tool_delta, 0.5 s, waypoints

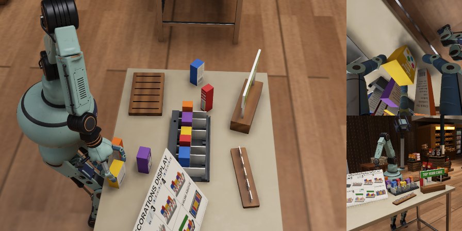R -255 1317 895, 28 96 -9, -20 15 97, 88, tips 0 -52 147, 46 26 147, -45 26 146. Base. Camera 1389, -2 75 66, 100 2 0

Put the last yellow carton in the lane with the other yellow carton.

R500500500500500500493t500500500i493495500m502499501
